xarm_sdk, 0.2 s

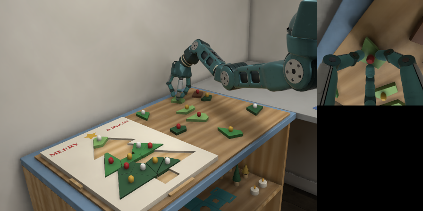R 727 -137 40, 12 13 -98, -94 -30 -15, 25, tips 0 -21 153, 18 10 153, -18 10 153. Base. Camera -279 785 566, 72 -58 -39, -64 -76 -6
arm.set_servo_cartesian([726.8, -136.9, 39.7, -171.2, 5.1, -71.6])
arm.set_gripper_position(145)
arm.move_thumb(0.0, -21.0, 152.6)
arm.move_index(18.0, 10.4, 152.7)
arm.move_middle(-18.1, 10.4, 152.8)
base.move(0.0, 0.0, 0.0)

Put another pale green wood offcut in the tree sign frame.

arm.set_servo_cartesian([726.8, -136.9, 39.6, -171.2, 5.1, -71.6])
arm.set_gripper_position(82)
arm.move_thumb(0.0, -16.0, 152.6)
arm.move_index(13.0, 7.4, 152.7)
arm.move_middle(-13.1, 7.4, 152.8)
